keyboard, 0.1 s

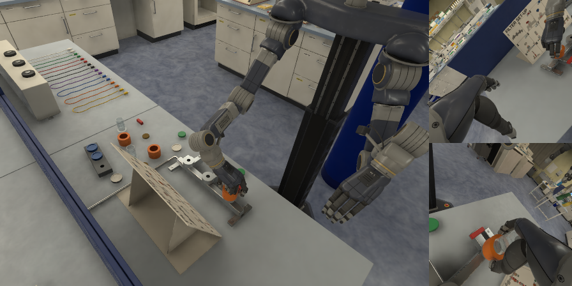R 95 785 596, 0 100 0, 92 0 -40, 63, tips 15 8 124, 23 86 126, 7 85 125, -10 40 66, -21 39 59. L 381 603 417, 0 100 0, 88 0 48, 96, tips 15 12 123, 21 -106 124, 4 -106 125, -13 -107 122, -28 -104 102. Base. Camera 895, 3 68 73, 100 -4 0

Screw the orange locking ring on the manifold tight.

R> x9 thumb 0 8 0 index 0 -5 0 middle 0 -6 0
